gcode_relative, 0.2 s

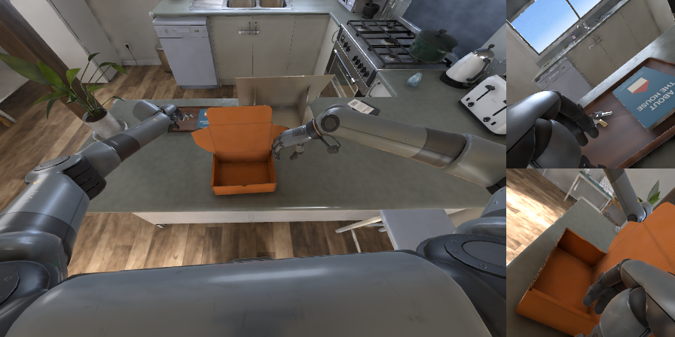R 494 -151 140, 2 8 -100, 20 98 8, 35, tips 17 21 123, 26 73 125, 6 73 125, -15 74 121. L 788 324 71, 20 -2 -98, -98 5 -20, 34, tips 17 -21 124, 26 -72 125, 6 -72 125, -15 -72 121. Base. Head -4 57. Camera 121 -5 650, 54 -4 -84, -7 -100 0

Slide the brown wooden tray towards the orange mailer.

T1 G91 G1 X0.0 Y0.0 Z0.0 A0.0 B0.0 C0.0 S35.6
T2 G91 G1 X0.1 Y-0.3 Z-9.6 A0.0 B0.0 C0.0 S34.3
